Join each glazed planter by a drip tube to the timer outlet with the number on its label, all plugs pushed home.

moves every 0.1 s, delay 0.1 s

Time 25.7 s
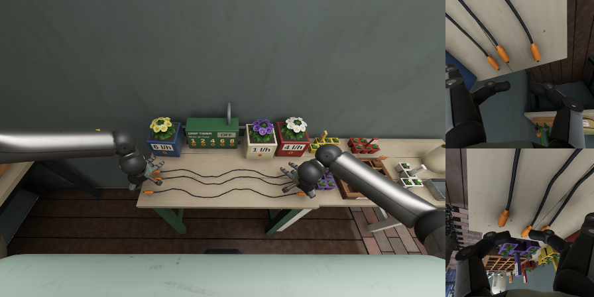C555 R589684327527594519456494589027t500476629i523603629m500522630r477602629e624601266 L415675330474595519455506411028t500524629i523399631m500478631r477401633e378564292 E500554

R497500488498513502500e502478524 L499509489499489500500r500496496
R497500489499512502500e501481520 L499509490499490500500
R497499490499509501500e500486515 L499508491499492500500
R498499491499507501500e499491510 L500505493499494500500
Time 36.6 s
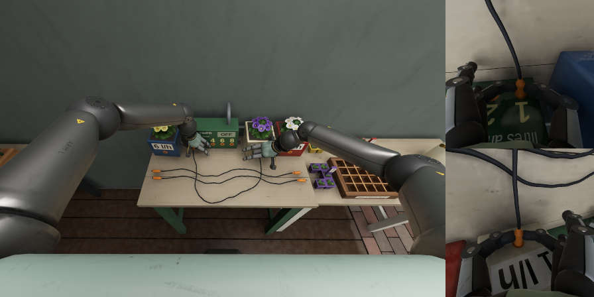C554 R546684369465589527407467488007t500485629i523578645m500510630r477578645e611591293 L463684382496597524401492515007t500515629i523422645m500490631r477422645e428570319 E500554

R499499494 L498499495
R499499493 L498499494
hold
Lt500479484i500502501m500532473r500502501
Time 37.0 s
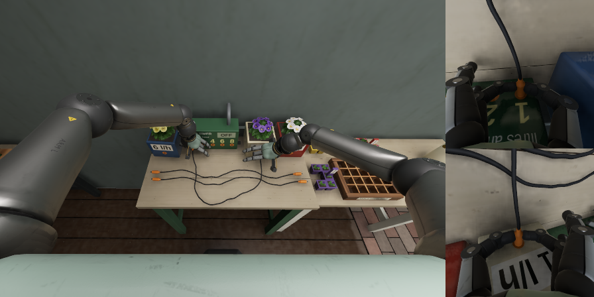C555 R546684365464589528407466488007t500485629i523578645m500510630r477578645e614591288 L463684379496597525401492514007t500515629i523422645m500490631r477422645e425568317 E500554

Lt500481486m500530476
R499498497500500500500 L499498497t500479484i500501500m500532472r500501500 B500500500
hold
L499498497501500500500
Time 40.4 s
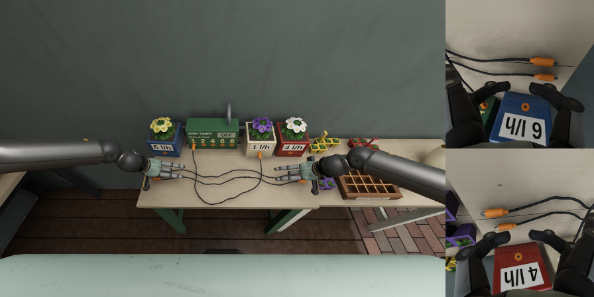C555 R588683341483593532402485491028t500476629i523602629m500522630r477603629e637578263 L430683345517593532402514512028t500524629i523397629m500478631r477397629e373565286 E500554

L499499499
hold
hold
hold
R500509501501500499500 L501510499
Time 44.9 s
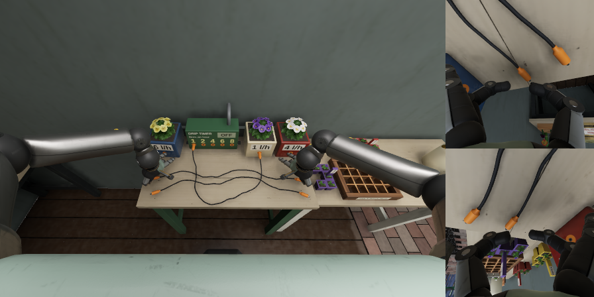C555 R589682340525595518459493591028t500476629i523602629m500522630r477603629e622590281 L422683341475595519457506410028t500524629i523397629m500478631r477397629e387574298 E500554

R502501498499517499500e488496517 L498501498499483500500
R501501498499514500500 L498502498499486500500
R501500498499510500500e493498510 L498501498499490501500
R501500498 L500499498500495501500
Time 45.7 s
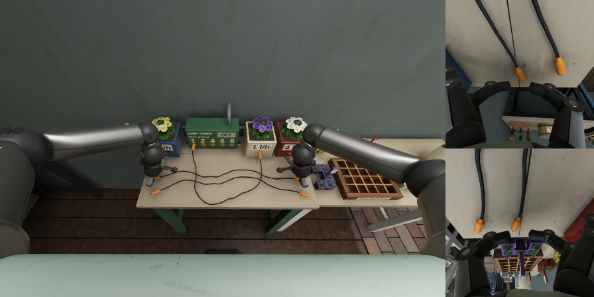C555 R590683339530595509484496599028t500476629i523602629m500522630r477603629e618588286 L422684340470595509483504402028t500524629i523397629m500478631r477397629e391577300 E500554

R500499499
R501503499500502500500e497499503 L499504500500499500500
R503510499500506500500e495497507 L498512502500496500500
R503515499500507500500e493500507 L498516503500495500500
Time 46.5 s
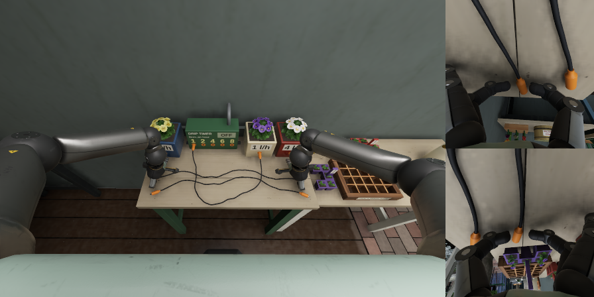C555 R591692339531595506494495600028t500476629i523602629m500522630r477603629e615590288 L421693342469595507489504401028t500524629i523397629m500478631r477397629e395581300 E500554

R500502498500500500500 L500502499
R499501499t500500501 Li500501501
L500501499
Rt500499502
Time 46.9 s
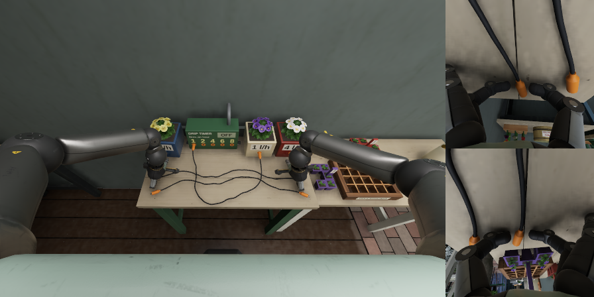C555 R591693340531595506494496600027t500477628i523602629m500522630r477603629e615590289 L421693342470595507489504401028t500523628i523397629m500478631r477397629e395582301 E500554

Rt500502501m500497500 Lt500498501i500500499m500504500
Rt500504501m500495500 Lt500496501m500505500
Lm500505500
Rm500495500 Lt500496501i500499499m500505500
Rt500503501m500495500 Lm500505500
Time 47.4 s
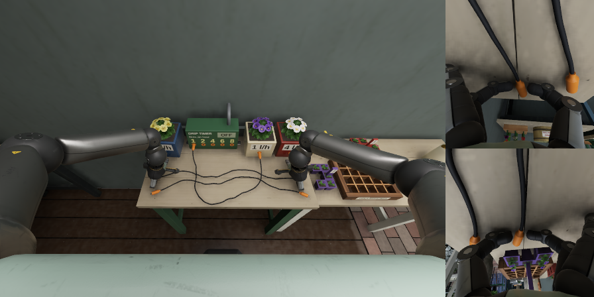C555 R591693340531595506494496600019t500480628i523602629m500517630r477603629e615591289 L421693342470595507489504401019t500520628i523399630m500483631r477397629e395582301 E500554

Lt500497500m500505500
R500501500t500503501m500495501 L500501499t500497500m500505500
Rt500503501m500495501 L500500499t500497500m500505500
Rt500503501m500501500 Lt500501500m500501499
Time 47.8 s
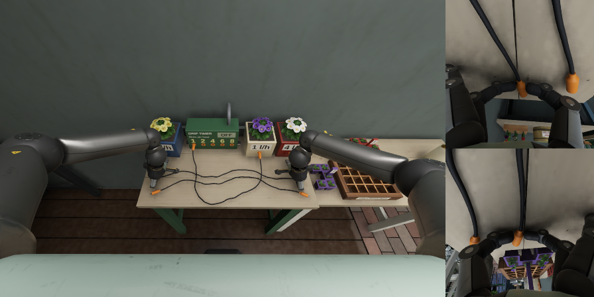C555 R591693340531595506494496600012t500482628i523602629m500513631r477603629e615590289 L421693342470595507489504401012t500518629i523399630m500488631r477397629e395582301 E500554

Rt500507496i500498502m500487491r500497502 L500501499t500492496i500501500m500514491r500502502
R500501499t500515490i500496503m500475480r500494505 Lt500484489i500503503m500526479r500505504
R500500499t500521484i500494505m500467470r500494505 Lt500478484i500506505m500532471r500508506
Rt500520485i500494505m500470474r500494505 Li500508507m500529475r500507505
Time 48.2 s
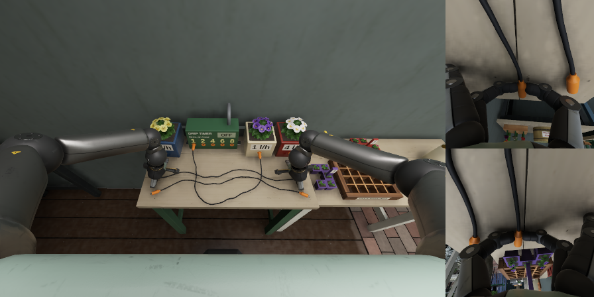C555 R591693340531595506494495600008t500484628i523600631m500510628r477598633e615590288 L421693342470595508489505401008t500517628i523399631m500491628r477402633e395582301 E500554

Rt500522485i500494505m500468475r500494505 Lt500477485m500531475r500506505
Rt500519487i500494505m500471478r500493505 Lr500507504
Rt500521485i500494505m500468474r500493504 Li500509507r500507504
Ri500494505r500493504 Li500510507m500532473r500507504
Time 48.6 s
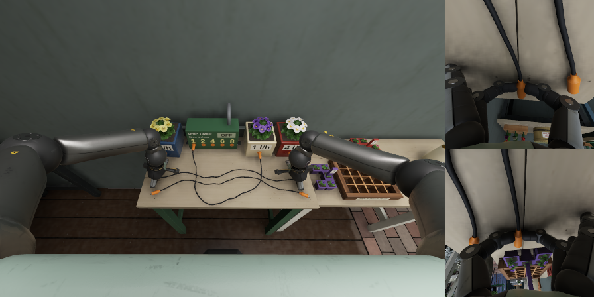C555 R591693340531595507494495600007t500485628i523598633m500510629r477590639e615590288 L421693343470595509489506401007t500515628i523402633m500490629r477411639e394582300 E500554

Rr500493504 Lt500479484r500507504
Rt500521484i500494505r500493504 Lr500507504
Rr500493504 Lr500507504
Rr500493503 Lr500506503
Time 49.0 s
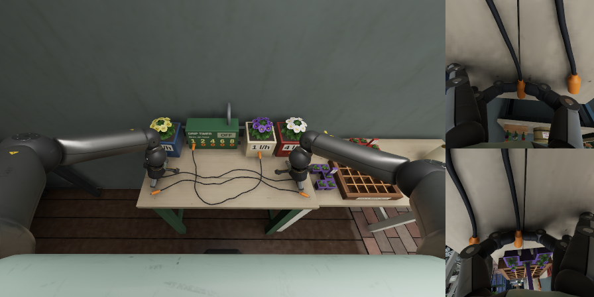C555 R591693340531595507494494600007t500485628i523598634m500510629r477582643e615590288 L421693343470595509489506401007t500515628i523405635m500490629r477418643e394582300 E500554

Ri500491506
R500498499 L499499496
R500489499499498500500 L499490497498501501500
R499481499499494500500 L504481499498505500500
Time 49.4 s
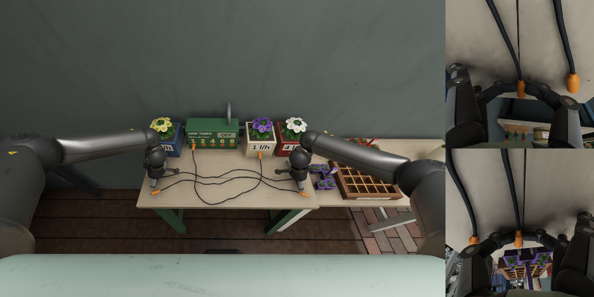C555 R591691339530595507493494600007t500485628i523592638m500510629r477577645e616590287 L421691342470595509489506401007t500515628i523410640m500490629r477422645e393581300 E500554

R497479500501487502500t500520486i500493504m500470477r500499501 L516476502500513498500
R497481501502481503500t500517489i500493504m500474482r500496502 L526475505501520497500t500482487i500498499m500528479r500503501
R497484501503477503500t500514491i500493504m500479486r500494503 L531477506502524497500t500485490i500499500m500524484r500506502
R496487501503475504500i500493504m500478486r500497501 L533480507503525496500t500488492m500520488
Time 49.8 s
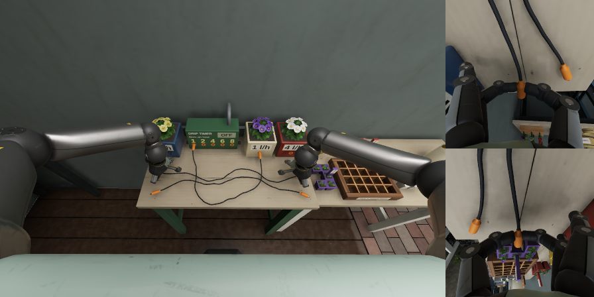C555 R589683340524596517467491594007t500485628i523584642m500510630r477575646e623584283 L431681345478596518463508408007t500515628i523415642m500490629r477424646e392576300 E500554

R496489501503475504500t500516489i500493503m500475482r500501500 L532482507503525495500t500489493i500499499m500518489r500502501e498489502
R496489502503475504500t500518487i500496502m500472479r500503499 L532483507503525495500t500487492m500521487r500498500
R496489502503476504500t500520485i500497501m500470475r500503499 L533485507503525495500t500484490m500524483r500497499
R496490502503475504500t500522483m500468472r500502499 L535487508503526495500t500486490i500502501m500522485
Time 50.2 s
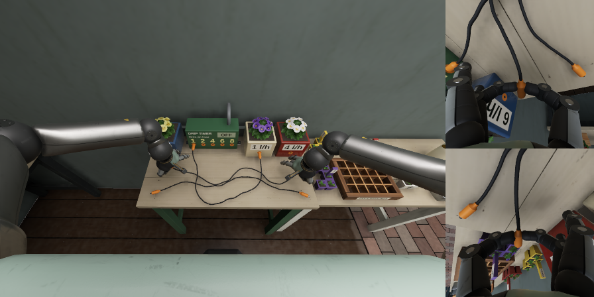C555 R587679342509596528436484575007t500485628i523578645m500510630r477576646e631579274 L446674348493596528432516428008t500516628i523414642m500490630r477425646e390571301 E500554

R496493502503475505500m500469473 L536490509503526495500t500484489m500524483r500498499
R496494502503475505500t500519487i500498501m500472479r500499500 L537494509503525495500t500483488m500525481
R496496502504475504500t500515490i500496502m500476484r500497501 L538499509503525495500t500484490i500502501m500524484e511499508
R495497503504475504500t500512492m500481488r500496501 L540503509503526495500t500486491i500503501m500522486r500501500
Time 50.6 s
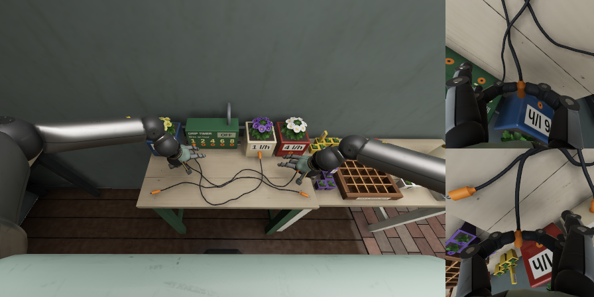C555 R585676343491594532414476545007t500485628i523576646m500510630r477575646e636575268 L463672353511594531411524460008t500516628i523416643m500490630r477423646e393570303 E500554

R495499504503475504500t500510493i500498501m500484490r500499500 L542507510503526495500t500489493m500517490
R495501505503475504500t500511493i500501499m500483490r500501500 L542512511503525495500i500502501
R495504506503475504500i500503499r500503499e497499507 L541514512503524496500i500503501m500516490r500499500
R495507510503477503500m500484491r500503499 L536515514503522496500t500488492m500519488
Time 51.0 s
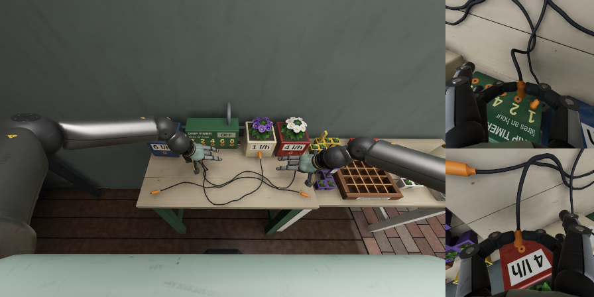C555 R583677346473592529405469509008t500484628i523575646m500510630r477575646e636574267 L482676358529592527405531497008t500516628i523419644m500490630r477424646e402574308 E500554

R496510516503482502500i500502499m500484490 L526516518502515497500m500518489
R497513518502488502500t500513492m500481488 L513517520501508498500t500487492i500502501m500519488
R498513518t500511493m500484490 L504515519t500489493m500516490
R498510514 L499511515m500518490
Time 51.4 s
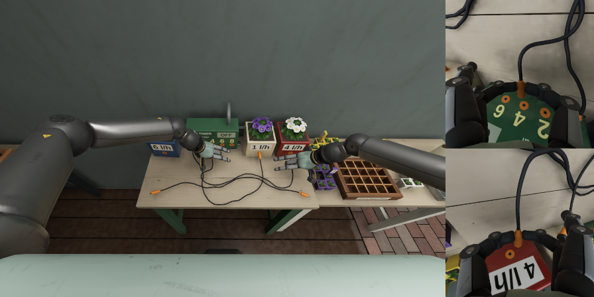C555 R581682353465590526407466490008t500484628i523576646m500510630r477577646e631578274 L490683366535591523407533512008t500516628i523422645m500490630r477423646e411579311 E500554

R499505507i500501500 L499505507m500516490r500499500
R500500501 L499500501
hold
Lr500500499
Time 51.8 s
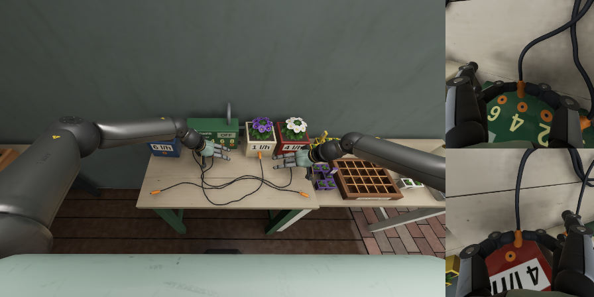C555 R581684355465590526406466490008t500484628i523578645m500510630r477577646e630579276 L490685368535591523407533512008t500516628i523423646m500490630r477422646e414580311 E500554

hold
hold
R498499500 L498500499
L498500499
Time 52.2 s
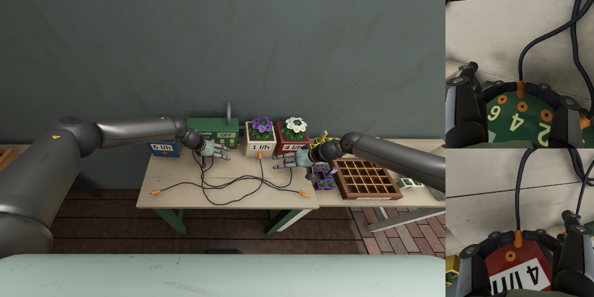C555 R581684355465590526406466491008t500484628i523578646m500510630r477577646e630579276 L490685368535591523407533512008t500516628i523423646m500490630r477423645e413580311 E500554

hold
hold
R505499503 L499498505e506498503
R511500509499499500500 L499498512501499499500e509498504
R510500512 L499498515
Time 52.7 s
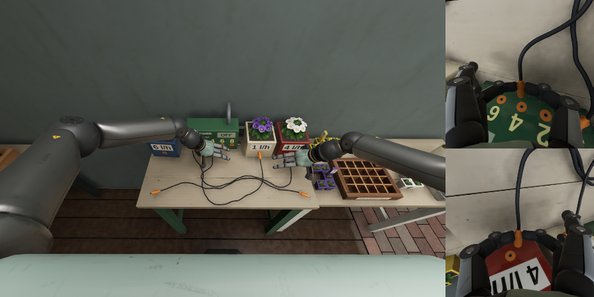C555 R583684357465590526406466490008t500484628i523578646m500510630r477577646e629579278 L489685371536590524407534512008t500516628i523423646m500490630r477422645e415579312 E500554

R506500513 L499499513501500500500
R502499512 L499498511
R500498510 L499498508
R499498507 L499498506
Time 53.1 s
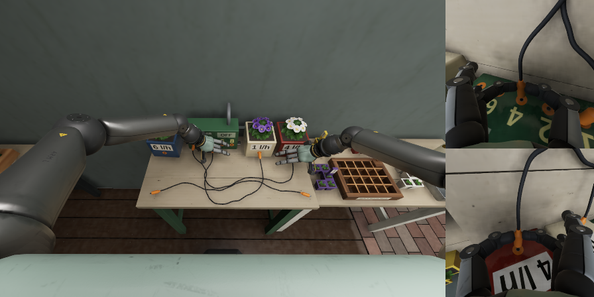C555 R585684362464590525407466490008t500484628i523578646m500510630r477577646e626580281 L489684376536590525407534512008t500516628i523423646m500490630r477422645e418579313 E500554

R499498505501499499500 L499498505501501500500t500488493i500499499m500518489
R500497507t500513492m500481488r500501500 L499498506t500486491m500522486
R499498508t500515490m500477484 L499498508t500484489m500525482
R499497510501499500500t500517488m500474481 L500498509501501499500t500482487m500527479
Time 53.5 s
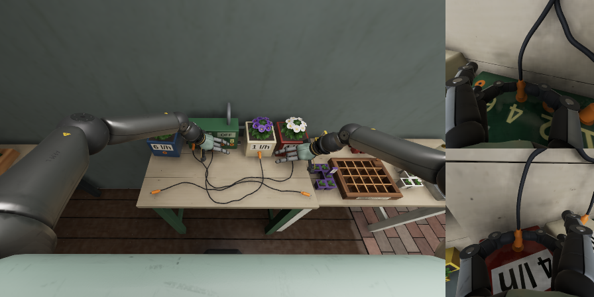C555 R586684365465590525406466489008t500484628i523578646m500510630r477577645e625580284 L489684378536590525407533513008t500516628i523422645m500490630r477422645e420579314 E500554

R499497513t500519486m500472477 L500497511t500480485m500530476
R499496516t500521485m500470475 L500496514t500478483m500532473
R499495519m500468472 L500496517501500500500
R499494522502499500500 L500495520t500478484m500532471
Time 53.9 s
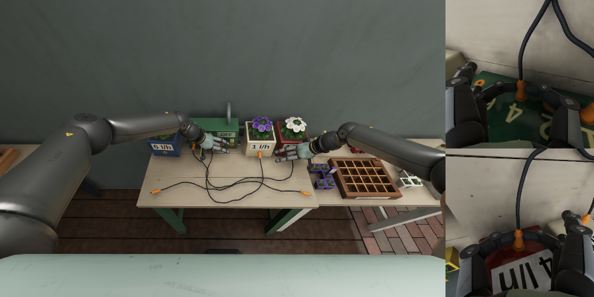C554 R586685367465590524407466488007t500485627i523578646m500510629r477578645e623581287 L489685381536590524407534514007t500515628i523422645m500490630r477422645e422580316 E500554

R498494524 L500495520
R498494522 L500495520502500499500
R498495518
hold
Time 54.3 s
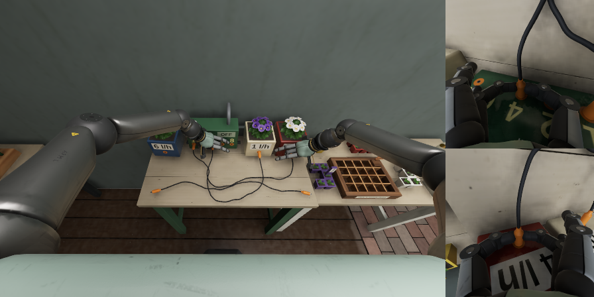C554 R586684370465590524407467488007t500485628i523578646m500510629r477578645e621581290 L489685383537590523407534515007t500515628i523422645m500490630r477422645e423580317 E500554

hold
R498496512 L499496513
R498497505 L499497506
R499498499 L499498500501500500500
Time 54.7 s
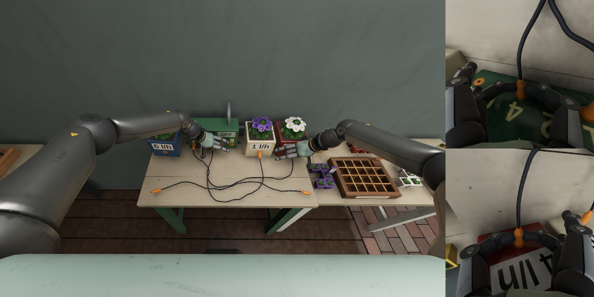C554 R586684369465590525407467488007t500485628i523578646m500510629r477578645e623581288 L489684382537590524407534515007t500515628i523422645m500490630r477422645e421580316 E500554

R499498494 L499499494
R499498494 L499499494
hold
hold
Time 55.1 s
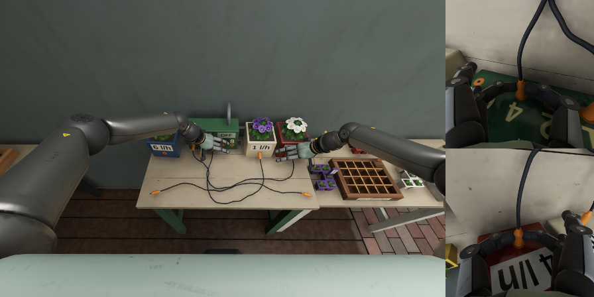C555 R586684365464590525407467487007t500485628i523578646m500510629r477578645e625580282 L489684378536590525407534515007t500515628i523422645m500490630r477422645e418579312 E500554

Rt500512493m500481488 Lt500488493m500519488
Rt500500499m500499500 Lt500500499m500501500
Rt500499500 Lt500501500
Rm500500499 Lm500500499
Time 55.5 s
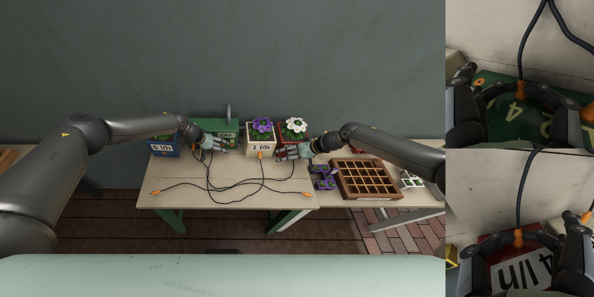C555 R586684365464590525407467487009t500483628i523578646m500511631r477578645e625580282 L489684378537590525407534515009t500517628i523422645m500489631r477422645e418579312 E500554

Rt500500499m500500499 Lt500500499m500500499
Rt500499499m500500499 Lt500500499i500498499m500499499r500498499
Rt500496499i500502499m500504499r500502499 Lt500504499i500495498m500495499r500495498
Rt500492500i500513493m500510499r500513493 Lt500508501i500488494m500489500r500486493
